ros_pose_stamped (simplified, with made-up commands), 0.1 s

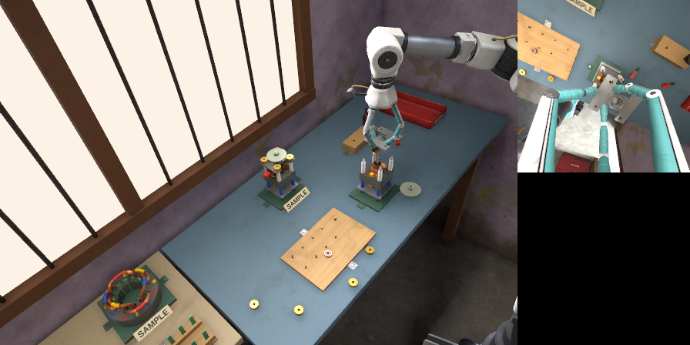R 551 -203 238, 0 0 -100, -7 -100 0, 32, tips 0 -20 198, 21 12 199, -20 12 199. Base. Camera 81 602 1004, 59 -43 -68, -69 -71 -15
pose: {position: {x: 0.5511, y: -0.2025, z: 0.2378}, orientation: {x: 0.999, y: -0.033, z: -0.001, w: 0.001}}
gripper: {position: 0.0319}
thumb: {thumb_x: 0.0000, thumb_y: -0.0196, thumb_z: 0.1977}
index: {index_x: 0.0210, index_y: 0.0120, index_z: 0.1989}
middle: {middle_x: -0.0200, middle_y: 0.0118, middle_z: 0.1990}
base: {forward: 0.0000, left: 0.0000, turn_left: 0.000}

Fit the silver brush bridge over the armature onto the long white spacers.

pose: {position: {x: 0.5523, y: -0.1860, z: 0.2175}, orientation: {x: 1.000, y: -0.002, z: 0.000, w: -0.003}}
gripper: {position: 0.0172}
thumb: {thumb_x: 0.0000, thumb_y: -0.0057, thumb_z: 0.1937}
index: {index_x: -0.0070, index_y: 0.0010, index_z: 0.1879}
middle: {middle_x: 0.0068, middle_y: 0.0003, middle_z: 0.1890}
base: {forward: 0.0000, left: -0.0001, turn_left: 0.000}
